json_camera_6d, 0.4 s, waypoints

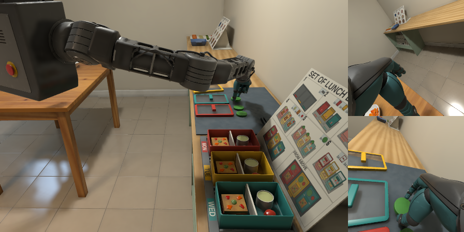R 303 -92 1193, -11 83 54, 54 -41 74, 27, tips 15 18 124, 15 75 125, 7 43 68, -10 41 61. L -625 -346 1316, 3 90 44, -49 40 -77, 96, tips 15 12 123, 21 -106 124, 4 -106 125, -13 -107 122. Base. Camera 495, -3 -90 -44
{"right": {"position": [0.303, -0.092, 1.193], "rotation": [-0.837, -0.375, 0.399, 0.535, -0.410, 0.738], "gripper": 0.027, "thumb": [0.015, 0.018, 0.124], "index": [0.015, 0.075, 0.125], "middle": [0.007, 0.043, 0.068], "ring": [-0.010, 0.041, 0.061]}, "left": {"position": [-0.625, -0.346, 1.316], "rotation": [0.870, 0.197, -0.451, -0.492, 0.399, -0.774], "gripper": 0.096, "thumb": [0.015, 0.012, 0.123], "index": [0.021, -0.106, 0.124], "middle": [0.004, -0.106, 0.125], "ring": [-0.013, -0.107, 0.122]}, "base": [0.000, 0.000, 0.000]}

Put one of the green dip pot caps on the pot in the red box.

{"right": {"position": [0.301, -0.105, 1.174], "rotation": [-0.833, -0.372, 0.410, 0.544, -0.408, 0.734], "gripper": 0.012, "thumb": [0.016, 0.022, 0.124], "index": [0.016, 0.071, 0.124], "middle": [0.007, 0.043, 0.069], "ring": [-0.010, 0.041, 0.061]}, "left": {"position": [-0.625, -0.346, 1.316], "rotation": [0.870, 0.197, -0.451, -0.492, 0.399, -0.774], "gripper": 0.096, "thumb": [0.015, 0.012, 0.123], "index": [0.021, -0.106, 0.124], "middle": [0.004, -0.106, 0.125], "ring": [-0.013, -0.107, 0.122]}, "base": [0.000, 0.000, 0.000]}
